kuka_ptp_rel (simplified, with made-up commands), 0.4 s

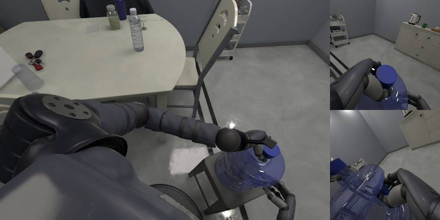R joints -14 40 -28 92 -143 -15 -108, 449 -201 650, 44 84 -30, 89 -46 0, 20, tips 13 31 124, 22 65 126, 5 66 126, -12 66 121, -28 61 109. L joints 36 18 -71 104 3 -53 106, 486 -123 766, 7 -73 -68, -99 -11 1, 46, tips 14 -19 124, 21 -79 125, 3 -82 125, -13 -80 121, -28 -77 109. Torso joints 614. Camera 106 45 1314, 43 36 -82, 64 -77 0

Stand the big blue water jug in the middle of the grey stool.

R: PTP_REL {A1 0.11, A2 0.03, A3 -0.08, A4 -0.14, A5 0.02, A6 -0.03, A7 0.10}
R: GRIP(34.9)
R: SET_thumb({thumb_x 0.4, thumb_y -16.3, thumb_z 1.5})
R: SET_index({index_x 0.1, index_y 12.6, index_z 0.8})
R: SET_middle({middle_x 0.1, middle_y 11.0, middle_z 0.7})
R: SET_ring({ring_x -0.1, ring_y 11.5, ring_z 0.1})
R: SET_little({little_x -1.0, little_y 11.8, little_z 0.5})
L: PTP_REL {A1 0.13, A2 -0.02, A3 0.03, A4 -0.25, A5 0.24, A6 0.17, A7 -0.11}
L: GRIP(62.4)
L: SET_thumb({thumb_x 0.5, thumb_y 17.8, thumb_z 0.0})
L: SET_index({index_x 0.1, index_y -13.7, index_z 0.2})
L: SET_middle({middle_x 0.0, middle_y -11.7, middle_z 0.1})
L: SET_ring({ring_x -0.1, ring_y -11.1, ring_z 0.0})
L: SET_little({little_x 0.1, little_y -11.5, little_z -0.5})
